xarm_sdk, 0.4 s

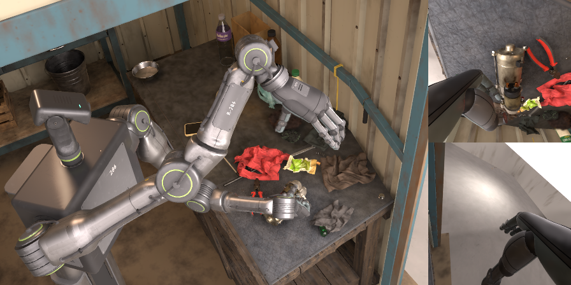R 704 97 846, 0 0 -100, 100 0 0, 114, tips 18 -13 147, 25 124 148, 5 125 149, -15 125 145, -33 123 122. L 567 493 118, -4 98 -18, -19 17 97, 18, tips 18 -31 148, 17 -82 150, 7 -52 88, -12 -48 78, -26 -47 71. Camera 902 -801 1727, -32 64 -70, 94 33 -13
right.set_servo_cartesian([703.6, 97.4, 846.3, -179.9, 0.1, 90.1])
right.set_gripper_position(850)
right.move_thumb(17.7, -12.7, 147.0)
right.move_index(25.1, 124.1, 148.4)
right.move_middle(4.7, 124.6, 149.1)
right.move_ring(-14.9, 125.1, 144.7)
right.move_little(-33.4, 123.0, 122.4)
left.set_servo_cartesian([566.7, 493.3, 118.0, 100.3, 10.1, -175.8])
left.set_gripper_position(137)
left.move_thumb(17.8, -31.0, 147.9)
left.move_index(17.5, -82.4, 149.6)
left.move_middle(7.3, -52.1, 88.3)
left.move_ring(-12.0, -47.7, 78.3)
left.move_little(-25.5, -46.6, 70.9)

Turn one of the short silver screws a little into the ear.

right.set_servo_cartesian([703.1, 97.4, 846.6, -179.9, 0.0, 90.0])
left.set_servo_cartesian([562.8, 495.5, 108.9, 100.3, 10.0, -175.9])
left.set_gripper_position(134)
left.move_thumb(17.9, -31.2, 147.9)
left.move_index(17.5, -81.0, 148.8)
left.move_middle(7.1, -51.9, 88.0)
left.move_ring(-12.1, -47.7, 78.4)
left.move_little(-25.2, -46.6, 71.0)
